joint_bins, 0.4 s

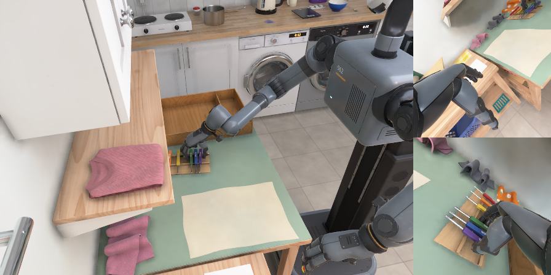R joints 25 35 -41 96 12 -69 56, 621 -178 848, 0 -1 -100, 99 -13 0, 54, tips 17 13 124, 27 82 125, 6 83 125, -13 40 67. L joints -1 145 -44 129 -130 -13 -115, 341 399 962, 0 -1 -100, -97 24 0, 96, tips 17 13 122, 29 -106 123, 6 -107 125, -18 -107 121. Torso joints 696. Base. Camera 681 720 1699, -9 -76 -64, -99 16 -5

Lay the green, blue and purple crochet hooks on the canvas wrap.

128 128 128 128 128 128 128 125 128 133 128 128 125 128 128 125 128 128 128 127 128 128 128 128 128 128 128 255 128 128 128 128 128 128 128 128 128 128 128 128 128 128 128 128
